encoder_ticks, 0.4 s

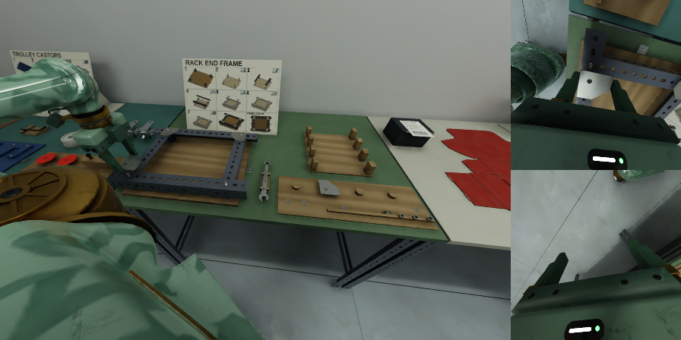R joints 41 122 -22 122 148 -99 47, 341 -457 208, 0 -1 -100, 0 100 -1, 110. L joints 95 132 -81 120 130 -108 -32, 196 579 113, 1 0 -100, 82 58 1, 57. Torso joints 218. Base. Head 42 46. Camera 180 54 447, 51 47 -72, 67 -74 0
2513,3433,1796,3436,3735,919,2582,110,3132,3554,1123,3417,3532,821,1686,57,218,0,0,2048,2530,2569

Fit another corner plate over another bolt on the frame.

2513,3433,1796,3436,3735,919,2582,110,3162,3563,1058,3401,3479,856,1646,52,218,0,0,2048,2528,2569
